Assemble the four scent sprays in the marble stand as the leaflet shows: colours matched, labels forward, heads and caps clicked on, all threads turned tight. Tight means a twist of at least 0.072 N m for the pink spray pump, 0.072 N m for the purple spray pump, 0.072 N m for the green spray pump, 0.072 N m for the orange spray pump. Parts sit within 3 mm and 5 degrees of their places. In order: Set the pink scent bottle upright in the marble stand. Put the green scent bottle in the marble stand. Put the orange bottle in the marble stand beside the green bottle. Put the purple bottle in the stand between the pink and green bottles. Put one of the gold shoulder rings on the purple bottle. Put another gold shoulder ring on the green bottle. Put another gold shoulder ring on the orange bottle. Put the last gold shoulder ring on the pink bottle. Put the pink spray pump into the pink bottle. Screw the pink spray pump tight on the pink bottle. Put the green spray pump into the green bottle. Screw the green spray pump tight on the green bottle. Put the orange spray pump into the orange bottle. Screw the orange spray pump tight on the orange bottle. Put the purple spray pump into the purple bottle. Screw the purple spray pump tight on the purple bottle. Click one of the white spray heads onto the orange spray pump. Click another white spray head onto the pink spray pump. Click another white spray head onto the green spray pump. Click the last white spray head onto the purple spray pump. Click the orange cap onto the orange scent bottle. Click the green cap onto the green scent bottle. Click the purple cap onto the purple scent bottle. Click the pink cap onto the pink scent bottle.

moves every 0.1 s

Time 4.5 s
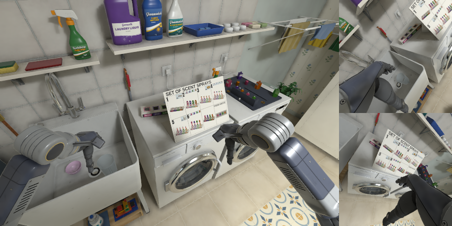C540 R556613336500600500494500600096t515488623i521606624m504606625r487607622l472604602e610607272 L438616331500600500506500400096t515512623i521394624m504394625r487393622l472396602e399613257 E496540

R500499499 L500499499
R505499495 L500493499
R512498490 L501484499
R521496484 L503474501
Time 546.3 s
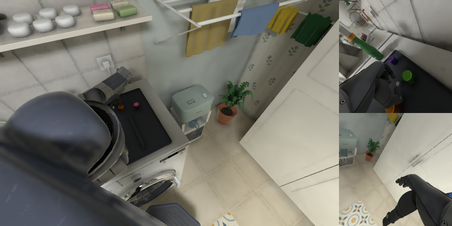C552 R620605239500600500564500577096t515488623i521606624m504606625r487607622l472604602e589609167 L424664393500600500597500525013t517473607i518434607m507456574r490460566l479461559e429593327 E539552

L500512498
L500508499
L500504499
hold
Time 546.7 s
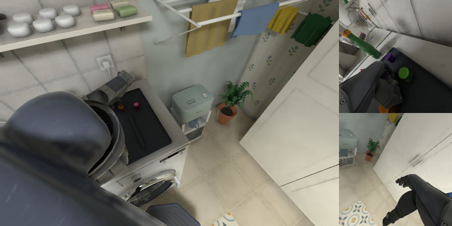C552 R620605239500600500564500577096t515488623i521606624m504606625r487607622l472604602e589609167 L424668393500600500597500525013t517473607i518434607m507456574r490460566l479461559e431594327 E539552

L499500499
hold
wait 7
L500499498
hold
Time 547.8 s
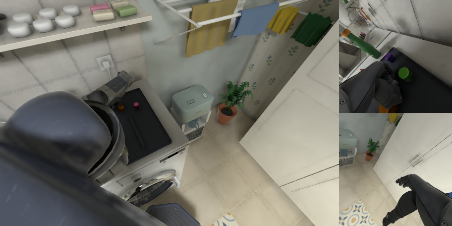C552 R620605239500600500564500577096t515488623i521606624m504606625r487607622l472604602e589609167 L424669393500600500597500525013t517473607i518434607m507456574r490460566l479461559e431594327 E539552

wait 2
Lt500495500i500505501
hold
Li500505500
Lt500498500i501506500
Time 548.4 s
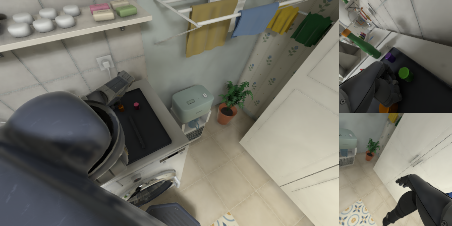C552 R620605239500600500564500577096t515488623i521606624m504606625r487607622l472604602e589609167 L424669393500600500597500525006t517468607i518438608m507456574r490460566l479461559e431595327 E539552

L499499499i501506500
Lt500498500i501505500
Lt500501499i500502499
Lt501496497i501504497m500500498r500500499l500500499
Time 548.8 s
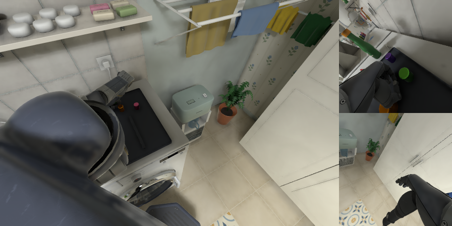C552 R620605239500600500564500577096t515488623i521606624m504606625r487607622l472604602e589609167 L423668393500600500597500525004t517468607i519443609m507456574r490460566l479461559e431594327 E539552

Lt501493496i501507495m500500497r500500497l500500497
Lt501491496i501508495m500500497l501500497
Lt501491496i502509495m500500497r500500497
Li502510495m500500497r500500497l501499498
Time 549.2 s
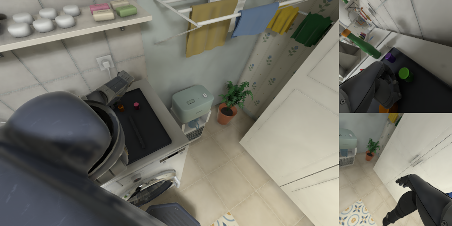C552 R620605239500600500564500577096t515488623i521606624m504606625r487607622l472604602e589609167 L423669393500600500597500525002t518466606i518443608m507456571r490460563l479461556e431594327 E539552

L500497499m500500497l500500498
L500493499m500500497r500500497l500500498
L501486498500501500500m500500497r500500497l500500498
L503478498500504500500
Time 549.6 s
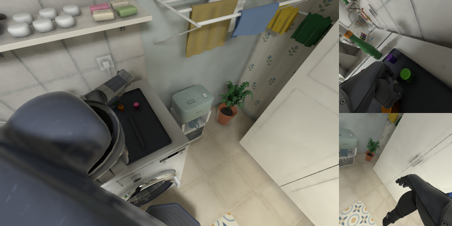C552 R620605239500600500564500577096t515488623i521606624m504606625r487607622l472604602e589609166 L424666392500600500597500524001t518466606i519443608m507456567r491460559l479460554e430594326 E539552

L508471497500509500500t500492496m500500497r499499498l500499498e484488494
L514466495500515500500e481486491
L519466492500520500500e481487489
L522469491500523500500m500499498r500499499l500499499
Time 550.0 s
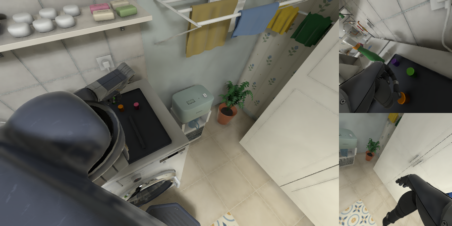C552 R620605239500600500564500577096t515488623i521606624m504606625r487607622l472604602e589609167 L430652391500600500600500503001t518466606i519443608m507456564r490459557l478459552e422588323 E539552

L522473492500524500500
L522475492499524500500
L522477492499524499500r500499499e486485491
L523479492500524499500
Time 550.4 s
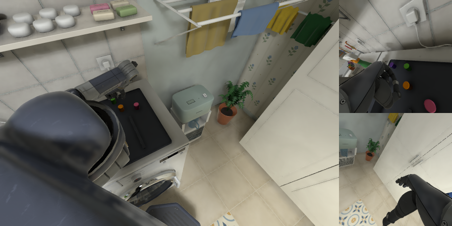C552 R620605239500600500564500577096t515488623i521606624m504606625r487607622l472604602e589609167 L439641387500600500594500467002t518466606i519443608m507455563r490458556l478458551e415583318 E539552

L523479491500524500500
L523479491500524500500
L523480489500524500500
L525479487500524499500e490486491
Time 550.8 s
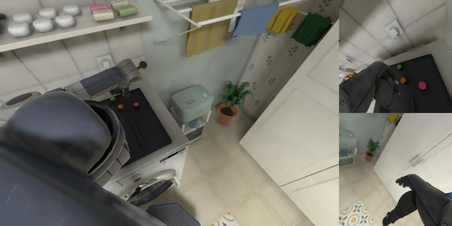C552 R620605239500600500564500577096t515488623i521606624m504606625r487607622l472604602e589609167 L450632384499600500576501435002t518466606i519443608m507455563r490458556l478458551e411578314 E539552

L527478485500524499500e490483492
L528477482500525500500
L529477479500524500500
L531476478500524500500
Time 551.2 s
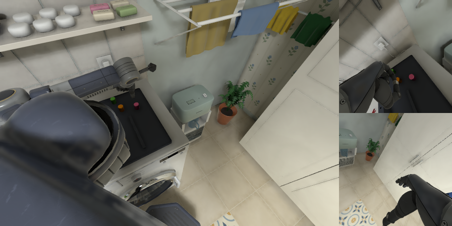C552 R620605239500600500564500577096t515488623i521606624m504606625r487607622l472604602e589609167 L462622376499600501547501412002t518466606i519443608m507455563r490458556l478458551e407572311 E539552

L532475476500524500500e496486497
L534475473499524499500e497485499
L534475471499524499500e498487500
L535474471500524500500e501488505
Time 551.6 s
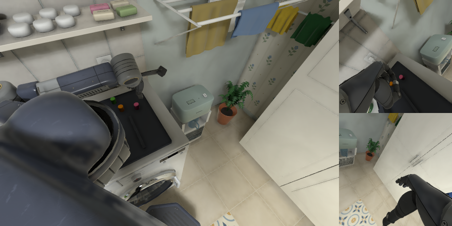C552 R620605239500600500564500577096t515488623i521606624m504606625r487607622l472604602e589609167 L477611365500600500512500401002t518466606i519443608m507455563r490458556l478458551e406566311 E539552

L535474470500524500500e503488508
L535475469499523499500e506489511
L535475468499522499500e509487515
Re498501500 L535475467500521500500e512485520
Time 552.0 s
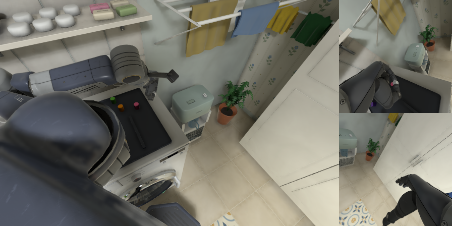C552 R620605239500600500564500577096t515488623i521606624m504606625r487607622l472604602e589609167 L492600351499600500477500403002t518466606i519443608m507455563r490458556l478458551e408560316 E539552

L535475467500521500500e516484523
L535475467499521499500e521485525
L535475467499520499500e523484527
L535475467499520499500e530482528
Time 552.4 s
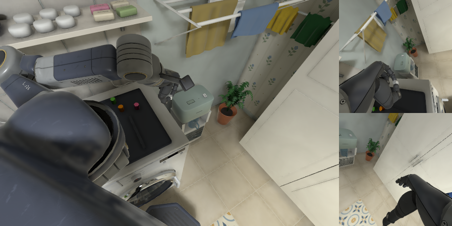C552 R620605239500600500564500577096t515488623i521606624m504606625r487607622l472604602e588610167 L508590337499600501448500415002t518466606i519443608m507455563r490458556l478458551e417553327 E539552

L535475466499520500500e534480529
L535475466499519500500e541486532
L532478468499517499500e549501533
L528480472499515499500e553509530
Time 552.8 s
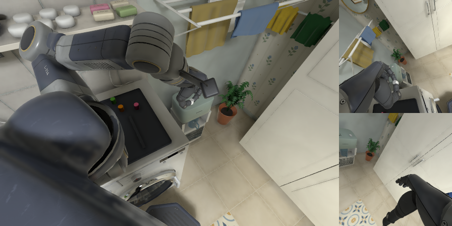C552 R620605239500600500564500577096t515488623i521606624m504606625r487607622l472604602e588610167 L523579323499600501426500433002t518466606i519443608m507455563r490458556l478458551e435547341 E539552

L522484477499512499500e545506521
L516488482500509500500e533501514
L509492489500506500500e522502508
L503497495
